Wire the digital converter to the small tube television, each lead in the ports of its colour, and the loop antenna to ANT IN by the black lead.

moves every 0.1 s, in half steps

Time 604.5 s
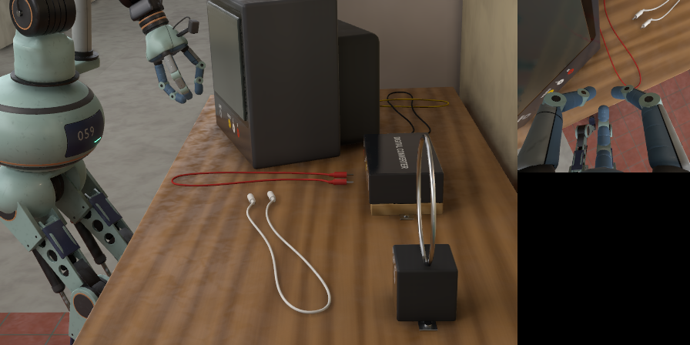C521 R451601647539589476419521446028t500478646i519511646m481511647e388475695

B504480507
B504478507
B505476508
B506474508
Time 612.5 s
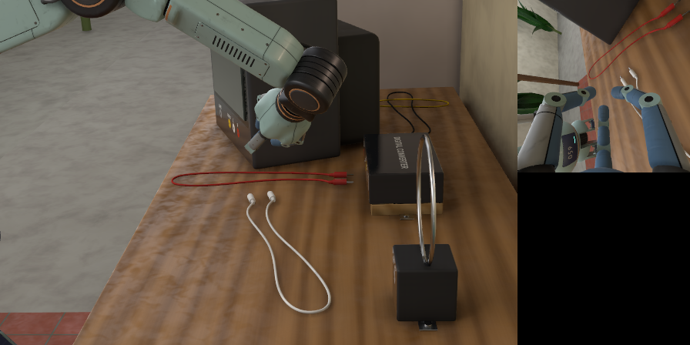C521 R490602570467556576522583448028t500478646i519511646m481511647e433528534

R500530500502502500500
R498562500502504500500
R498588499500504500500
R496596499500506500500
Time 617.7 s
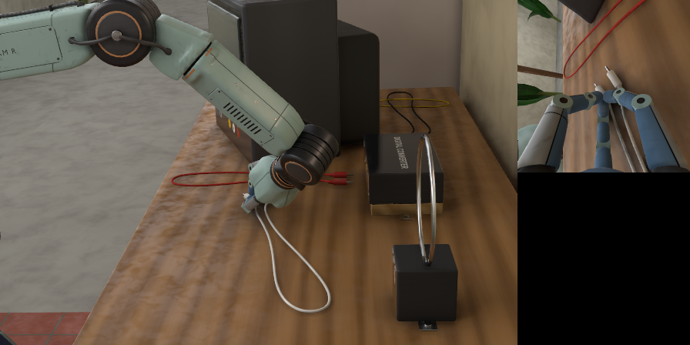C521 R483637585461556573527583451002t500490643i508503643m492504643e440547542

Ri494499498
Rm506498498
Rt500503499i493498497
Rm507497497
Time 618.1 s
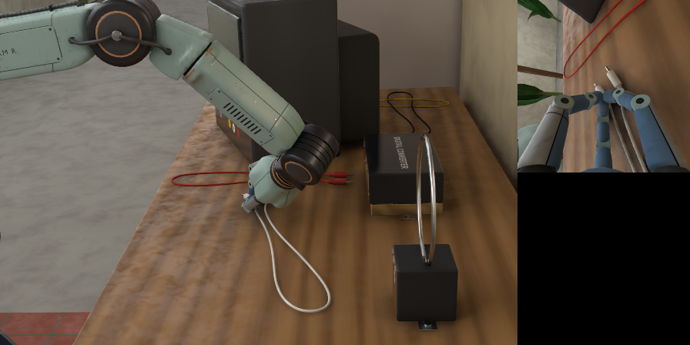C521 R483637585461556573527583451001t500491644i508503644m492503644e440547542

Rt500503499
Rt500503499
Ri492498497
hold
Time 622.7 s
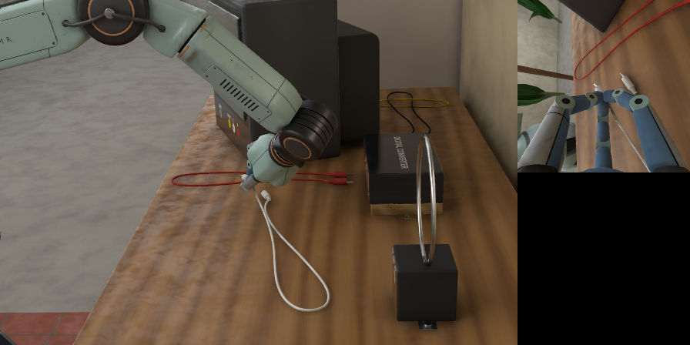C521 R483627585461557573527582450000t500492644i508502644m492503644e438539542

hold
hold
R498502500
R486506501500508500500
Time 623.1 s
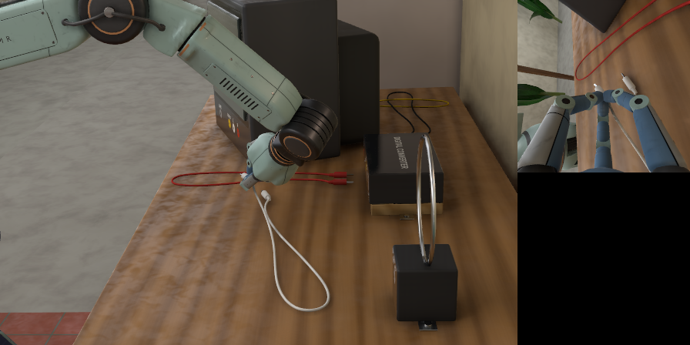C521 R483627585461556573527583450000t500492644i508502644m492503644e438539542

R471512501500518500500
R459516502500526500500
R455520501500528500500
R463522499500522500500
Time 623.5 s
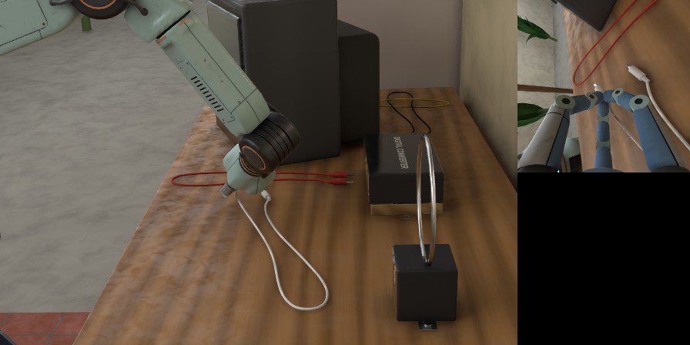C521 R476630586474556579518583447000t500492644i508502644m492503644e435529540

R477524500500514500500
R492524500
R500524500
R500516500t500499500i497500498m503499498
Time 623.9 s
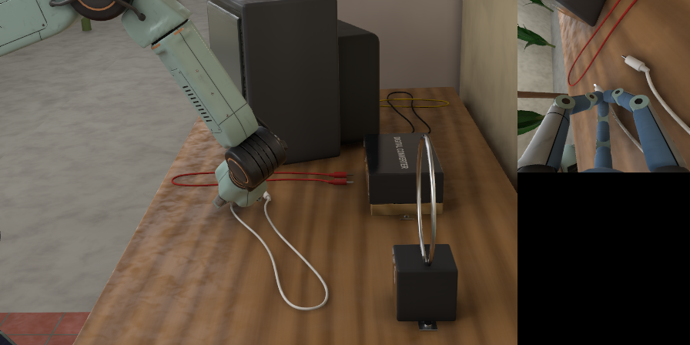C521 R473635585479556580515583446000t500492644i508502644m492503644e435529539

Rt500492502i505505501m495504501
Rt500487502i511508502m489507502
Ri511508503m489508503
Rt500493501i508505502m492505502
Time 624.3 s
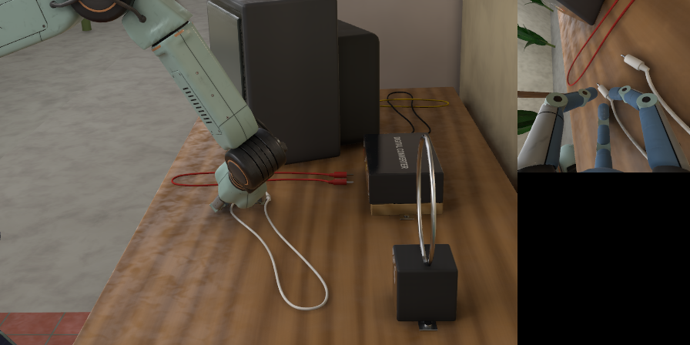C521 R473636585479556580515583446024t500480646i517509646m483510646e435530539

hold
hold
R502498500
R504484491
R507472478
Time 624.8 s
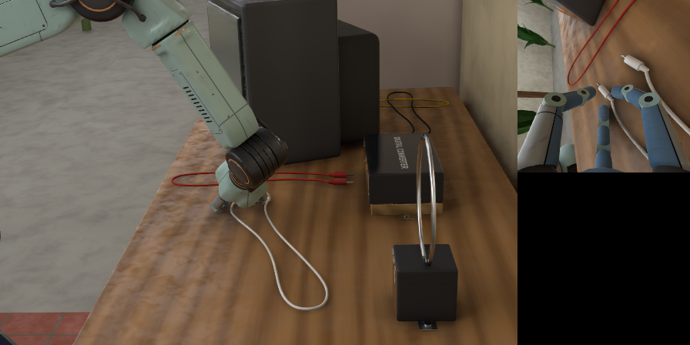C521 R473634585479556580515583446028t500478647i519511647m481511647e435529539

R512470451
R519478427
R518484423
R515488438
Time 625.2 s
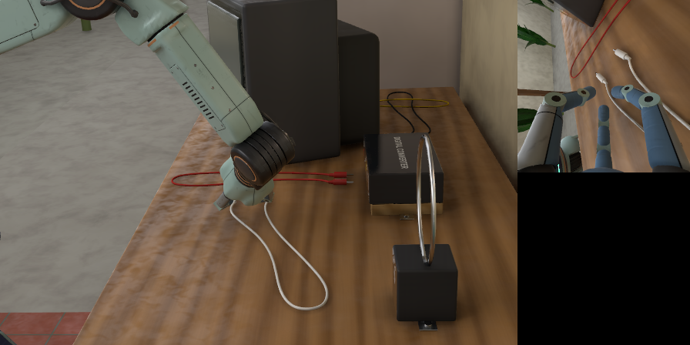C521 R477629572479556580515583446028t500478647i519511647m481511647e433528532

R510494466
R503498489
R500500500
hold
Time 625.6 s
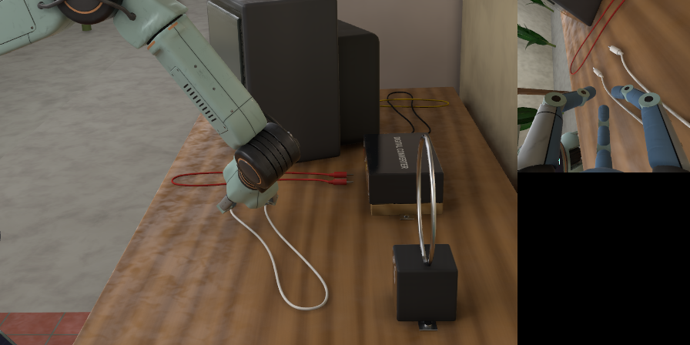C521 R478628567479556580515583446028t500478647i519511647m481511647e433529529

R499502504
R497504519500492500500
R491506539500484500500
R490510556500476500500
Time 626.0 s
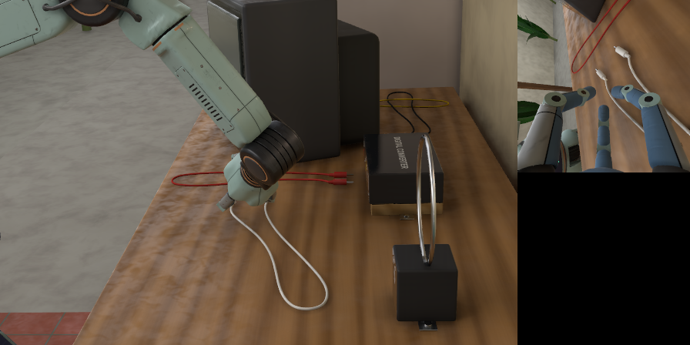C521 R476629573472556578519583447028t500478647i519511647m481511647e434530532

R488510567500470500500
R487510569499470502500
R487512561499474502500
R492516541500482500500
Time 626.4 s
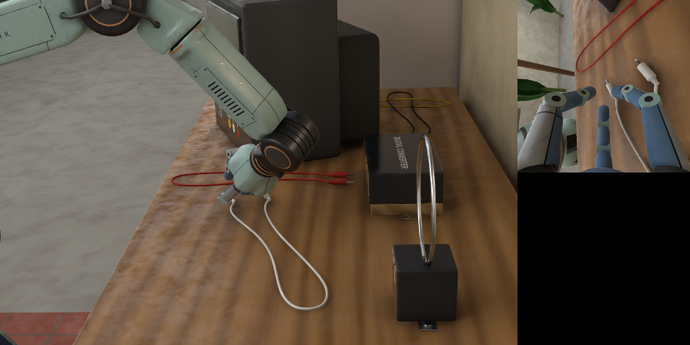C521 R473632586456556570529583452028t500478647i519511647m481511647e437536542

R495522522502490500500
R500522506
R500522502
R500514500
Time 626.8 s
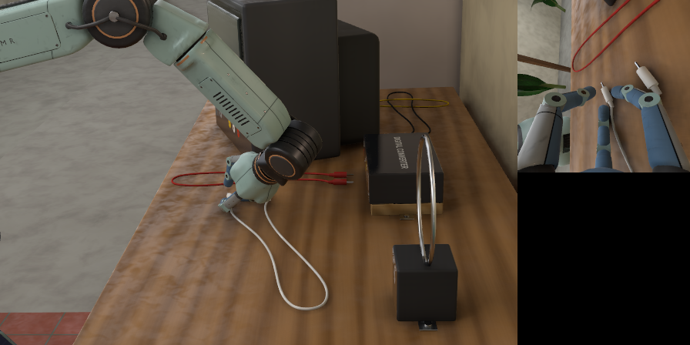C521 R473636588455556569531583453027t500478647i519510647m481510647e439541544

hold
Ri500502500
hold
Ri500503500m499503500
R498508500
R500512500t500506500i495500501m505500501
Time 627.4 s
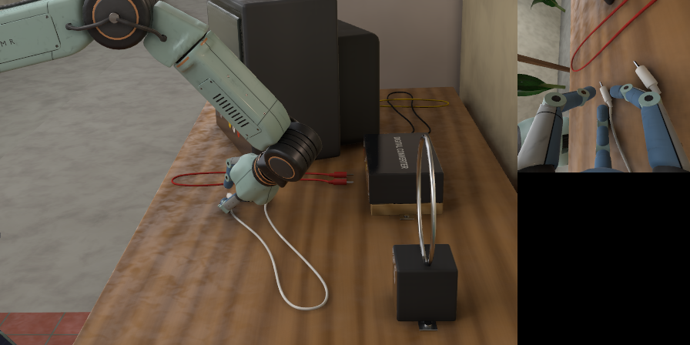C521 R473637588455556570531583453026t500478647i519508646m481508645e439541544

R500512500t500504499i498502500m502502500
Rt500505498i494501498m506501498
Rt500508497i489499496m510499496
Rt500508497i489498496m511498496
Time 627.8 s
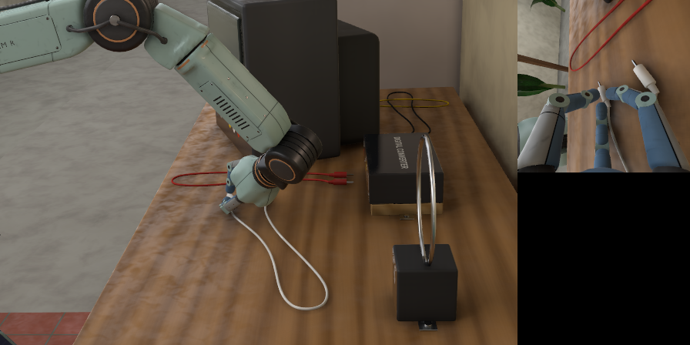C521 R473638588455556569531583453010t500486644i512503643m488503643e439542544

R499504502
Rt500501500i496501500m504501500
Rt500498501i498503501m502502501
Rt500498501
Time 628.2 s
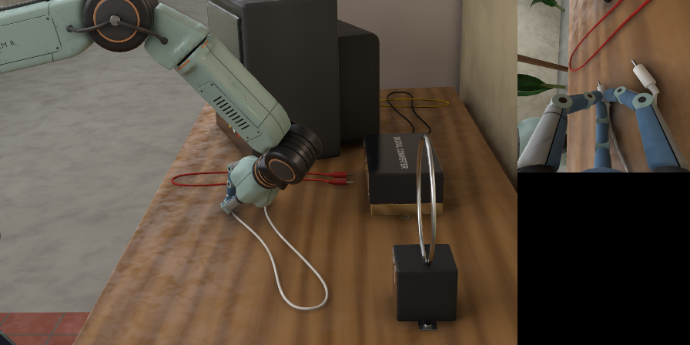C521 R473638588455556569531583453007t500489644i511503644m489503644e439542544

Rt500500501i497502500m503502500
hold
Rt500501500
Rt500501500i496501500m504501500
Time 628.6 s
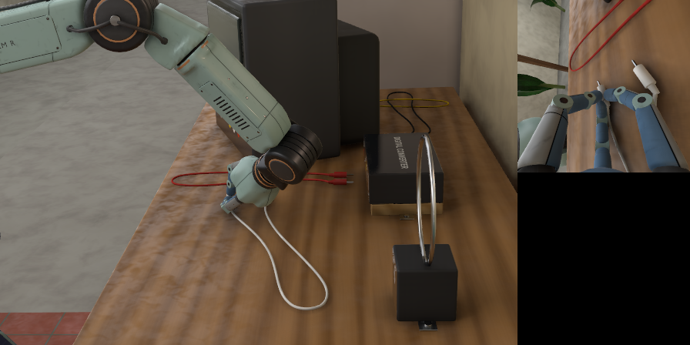C521 R473638588455556570531583453006t500489644i511503644m489503644e439542544

Ri496501499
Rt500501500m504501499
Rt500501500i495501499m505501499
hold
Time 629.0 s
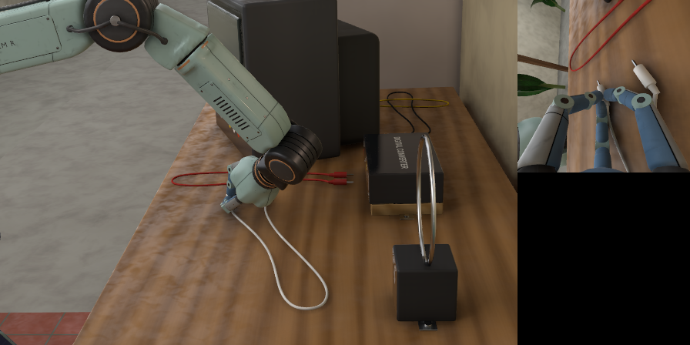C521 R473638588455556570531583453005t500490644i511502644m489502644e439542544

Rt500501500
hold
R500498500t500502500
R500492500
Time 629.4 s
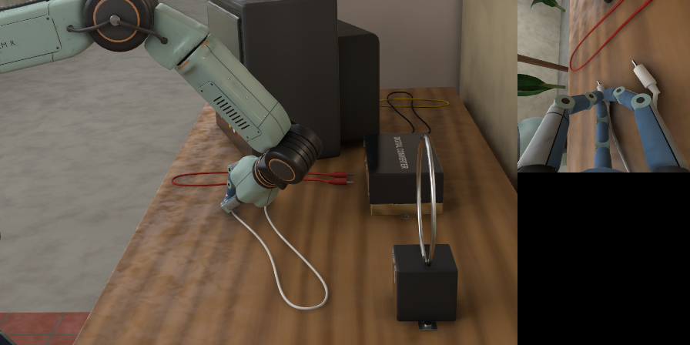C521 R473638588455556570530583453005t500491645i511503645m489503645e439542544

R498484500i494501498m506500498
R498476500i494500498
R500470500t500501500i494499498m506498498
R502468500t500502499i493498497m507498497
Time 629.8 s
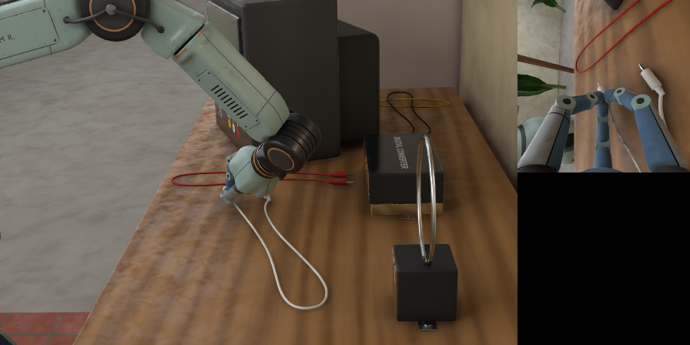C521 R473632588455556570531583453003t500492645i510504645m490504645e438538544

R500470500t500503498i492497496m508497496
R500472500t500503498i491497495m509497495
R500482500t500503498
Rt500497501i497501499m503501499
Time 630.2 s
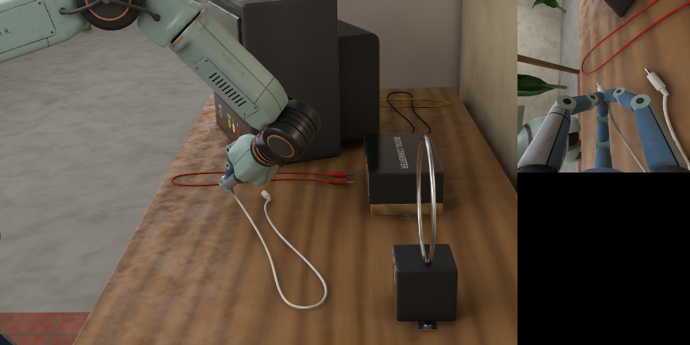C521 R473628588455556570531583453002t500493644i510503645m490503645e437534544

hold
Rt500498501
Rt500502499i494498497m506498497
Rt500505498i490496495m510496495
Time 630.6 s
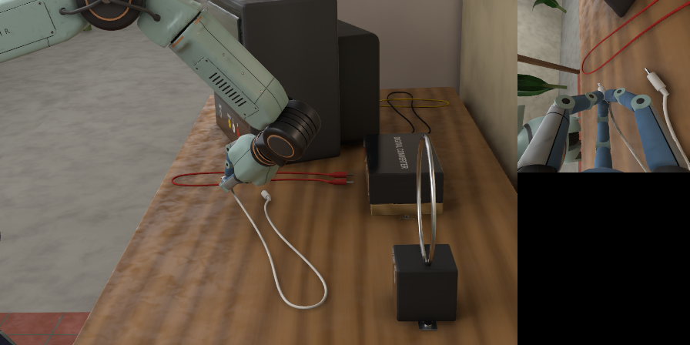C521 R473628588455556570530583453004t500492644i510504645m490504645e437534544

R501488506496502499500
R501470512491508496500
R499464521486516493500t500499500i495499498m505499498
R496468526481524490500t500497501i498501499m503501499
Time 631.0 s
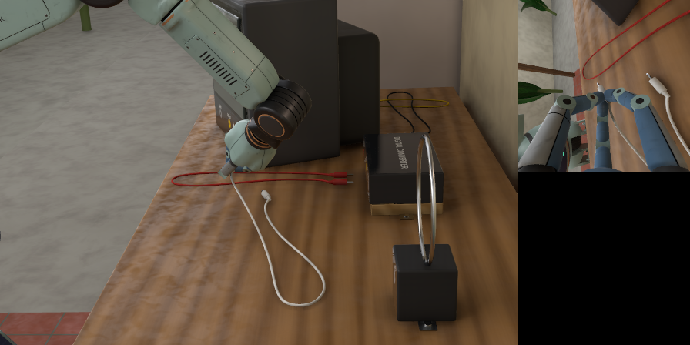C521 R473622591463563568529578444003t500492644i510503645m490503645e434526546

R495474528477528491500
R492480527477528491500t500501500i495500498m505500498
R493484529479530491500t500504498i491497495m508497495
R491484531482530492500t500505498i490496495m509496495
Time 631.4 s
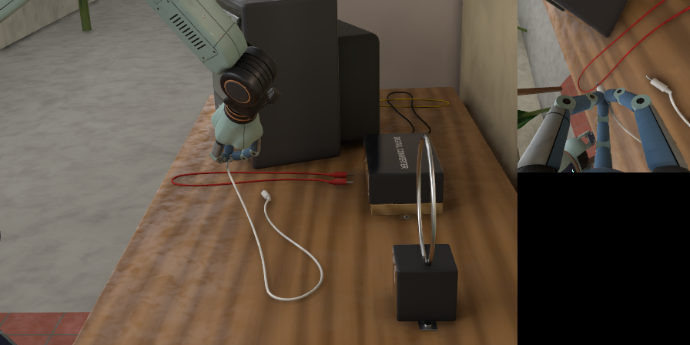C521 R472618597482575563519566427003t500493644i510504645m491504645e425510550

R491484537484532494500
R490486544484534496500t500499500i495499498m505499498
R491488548485534498500t500497501i497501499m502501499
R490488552487534497500
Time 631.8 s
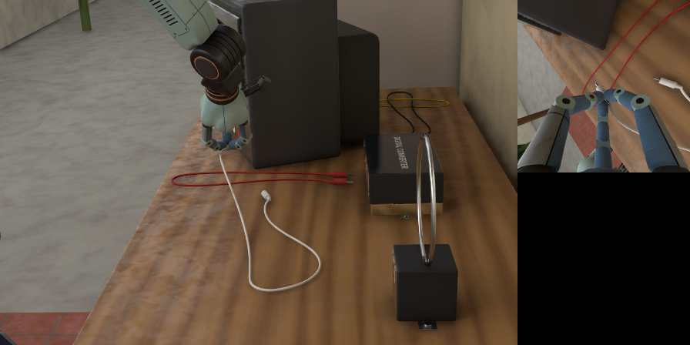C521 R471616606499582557501557418004t500491644i510504645m490504645e416499556

R490490552487536499500t500501500i495500498m504499498
R489492546489536499500t500504498i493497496m508497496
R488494542489534497500t500505498i493496496m508496496
R485494539491534496500t500496502i504502502m496503502
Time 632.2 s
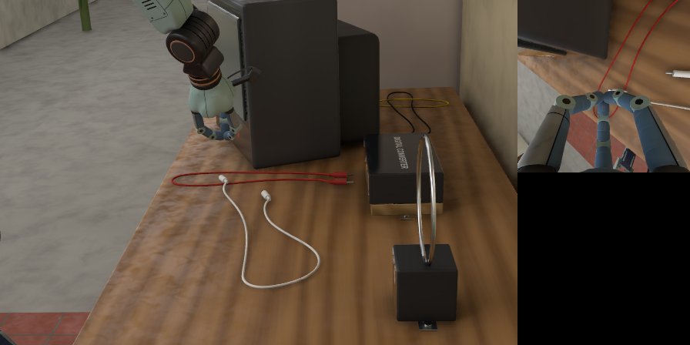C521 R469614616515587547480550416000t500492644i506504644m494503644e409493563

R484494535492536494500t500499501i500500501m499501501
R484494533492536494500
R484496533494536493500t500503499i496498499m504498499
R484498535498536490500t500498501i502501501m498501501
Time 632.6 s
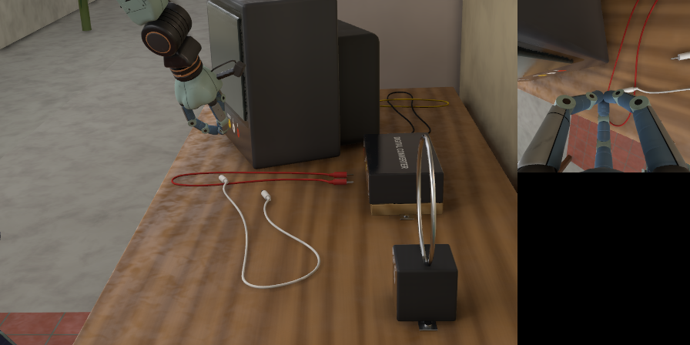C521 R466613623531587537460548422001t500491645i507504645m493504645e403490568

R482500535499536490500t500501499i498499499m502499499
R480502536501536489500t500498501i501501501m498501501
R485502529502526491500t500502499i497498499m503498499
Rt500505498i493496496m507496497
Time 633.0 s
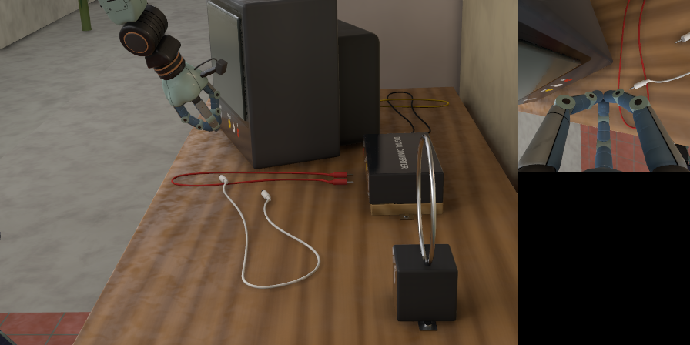C521 R462613629544585530447551432001t500491645i507504645m492504645e399489575

Rt500507497i491495495m509495495
Rt500499501i502502501m498502501
R500500500500500500500
hold
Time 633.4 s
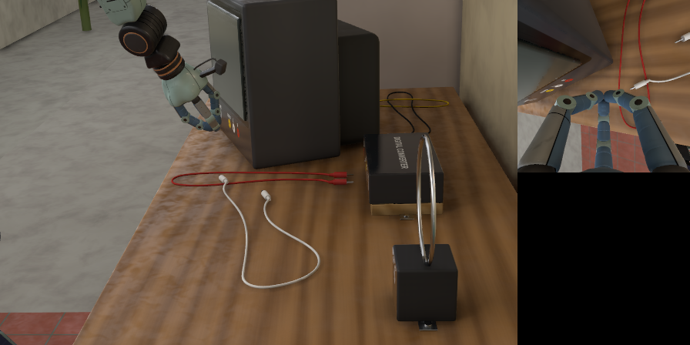C521 R463613629544585530447551432003t500491646i508505646m492505646e399489575

hold
hold
Rm500500501
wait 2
R499508488495506495500t500488501i510506501m490505500
R497516474491512488500i511506501m490506500
R496520466485518483500t500490500m491505500
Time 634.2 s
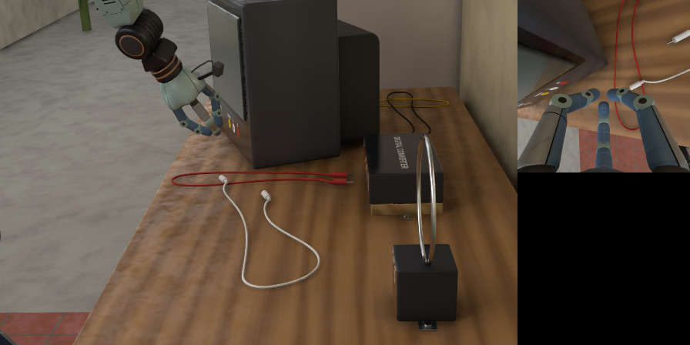C521 R463615626549584525446551433019t500482647i514509647m485508647e399490576

R494518467484520479500
R492512469483524482500i502501500
R491508473482526486500
R496506476484528496500
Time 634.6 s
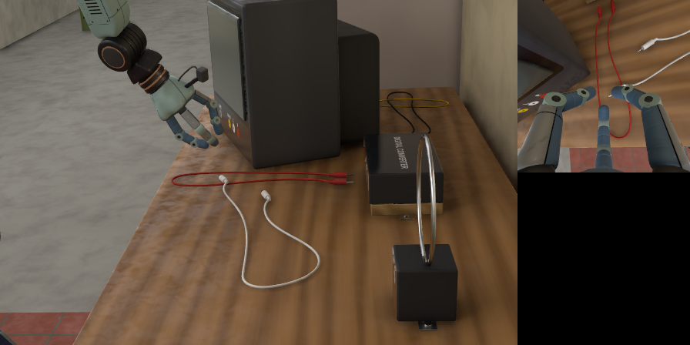C521 R461618619562579506442550436028t500478646i519511647m481511647e399492582

R502506477489528507500
R506506474493528514500
R505504470496526517500
R503504470499524519500
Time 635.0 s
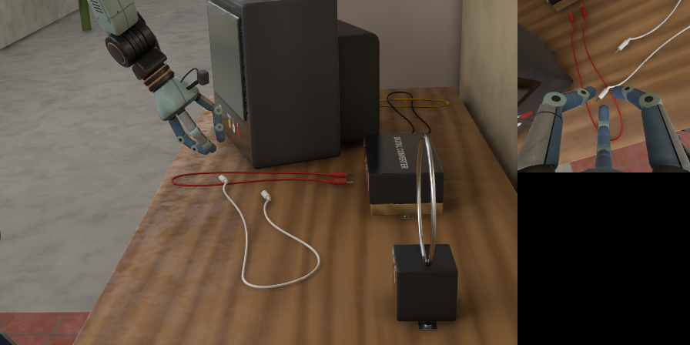C521 R462619613554583489426541447028t500478646i519511647m481511647e400493583

R503504470501524520500
R503504470503526522500
R501502471506526523500
R499502473508524525500
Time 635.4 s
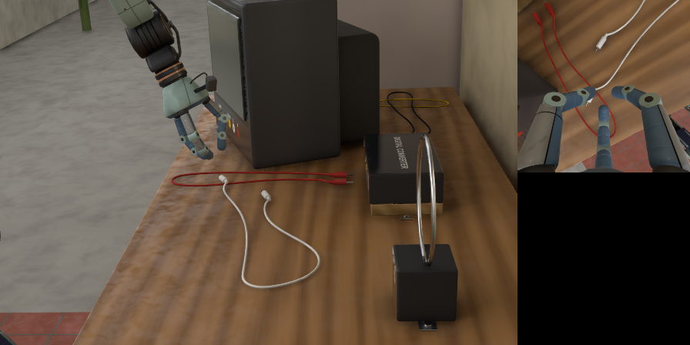C521 R462620607540590483414531460028t500478646i519511647m481511647e402493580

R498500476510522524500
R499500482511518520500
R499498490510514516500
R499498494506508509500
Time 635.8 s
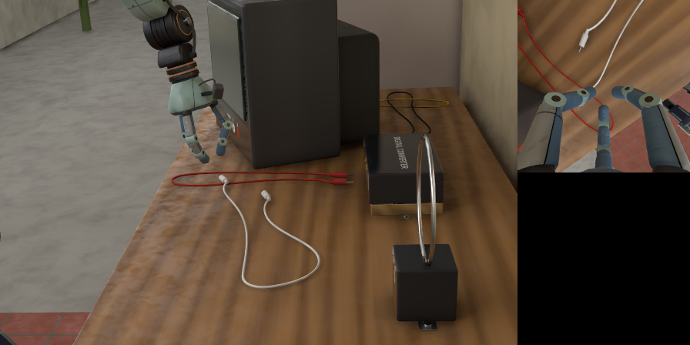C521 R462620602522597486404518477028t500478646i519511647m481511647e404493576

hold
hold
hold
R512524497
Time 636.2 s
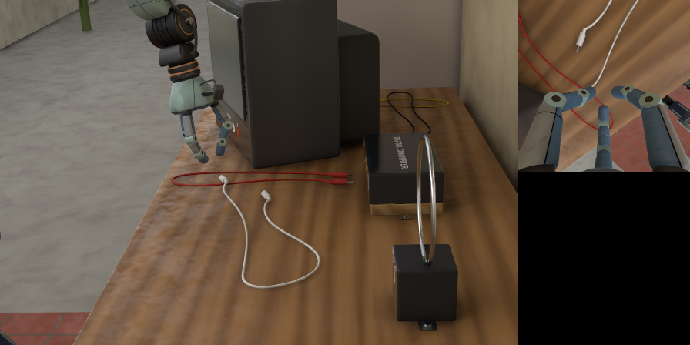C521 R462620602521597486404517478028t500478646i519511647m481511647e404493575

R523546492
R529556491500500502500
R527554493
R519546495
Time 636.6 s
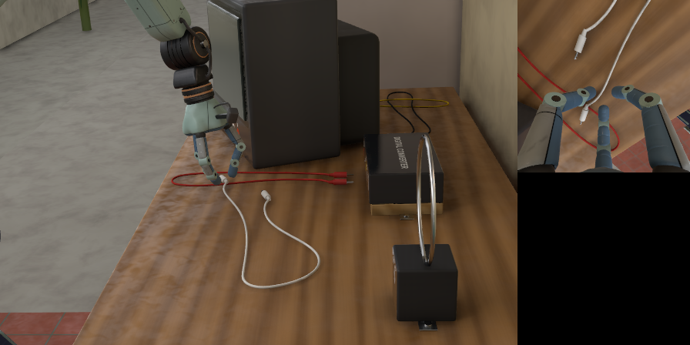C521 R467632601519597486404516478028t500478646i519511647m481511647e412501577

R509534496
R502526500
R500522500
R500514500
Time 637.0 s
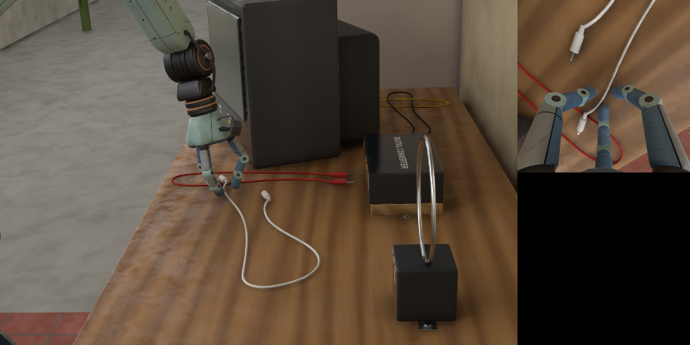C521 R468637601520597487404516478027t500478646i519511647m483510645e415505579

hold
Rm497502502
hold
Rt500505500i495497500m500500502
Rm501500502
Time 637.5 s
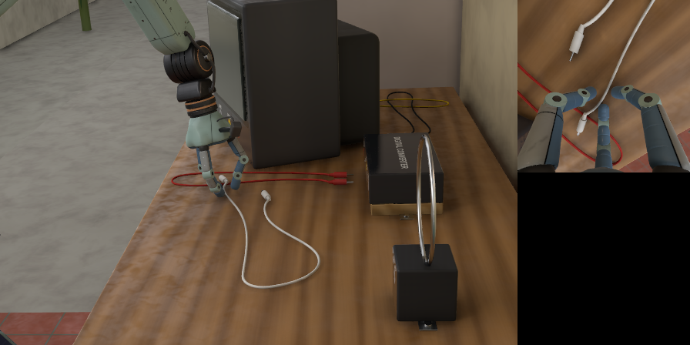C521 R468637601520597487404516478022t500480647i517510647m485509645e415505579

Rt500505500i495497500m501499502
Rt500505500i495497499m502499501
Rt500505500i495497499m502499501
Rt500505500i495497500
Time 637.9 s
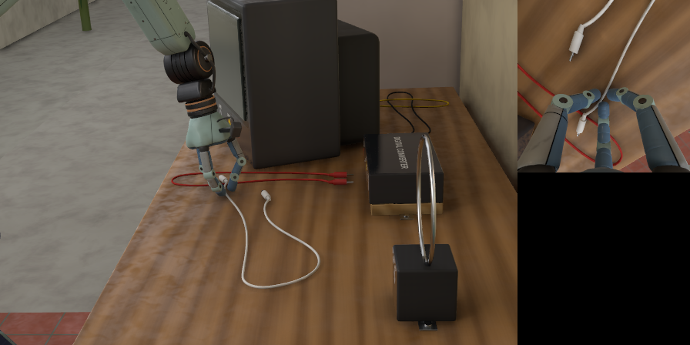C521 R468637600520597487404516478010t500487647i511507646m489506645e415505579

Rt500505500m501499501
Rt500505500i496498500m501499502
Rt500505500i495497500m502499502
Rt500505500i495497500m502499501
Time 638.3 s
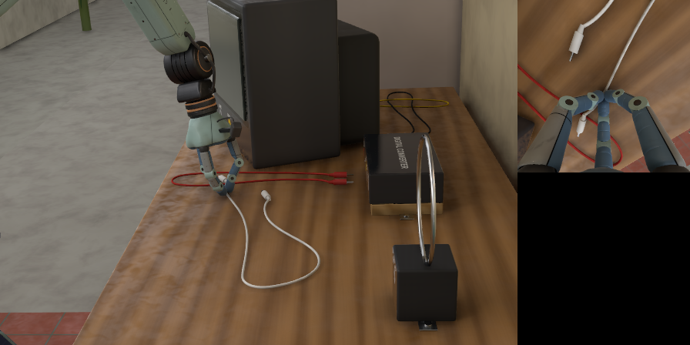C521 R468637600520597487404516478002t500492647i508505647m491505646e415505579

Rt500505500i495497500m503499501
R500506500t500506499i494496499m503498500
R499512496t500507499i494496499m504498500
R497512478m505497500
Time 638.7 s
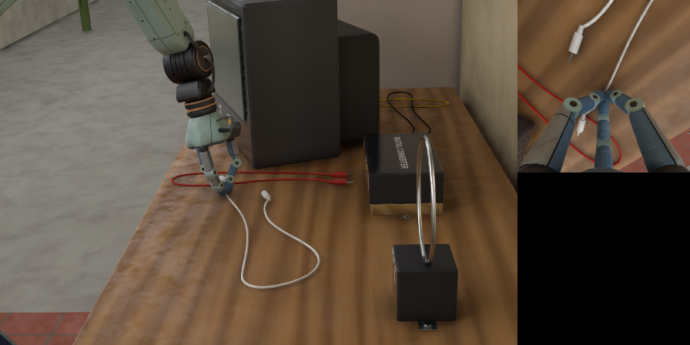C521 R468637600520597487404517478000t500493649i505503648m492503647e415505579

R493512456
R491514438i495497498m506498499
R489514431m505500498
R488514435t500513494i489495494m510497495
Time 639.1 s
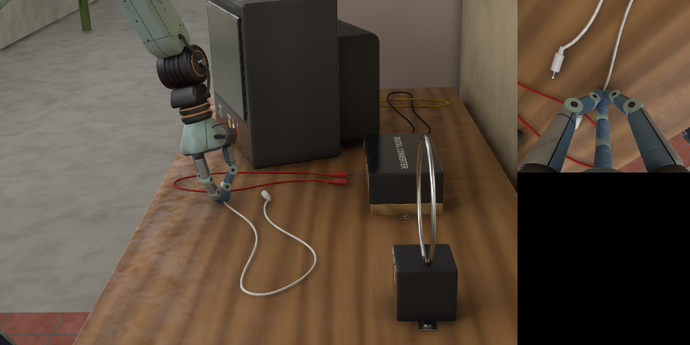C521 R466637589520597487404517478000t500492650i505502649m493501648e415502573

R490514445t500517491i483491490m515494491
R493510465t500520489i480490487m519492489
R496508483i481490487m518493489
Rt500508494i492496493m508498494
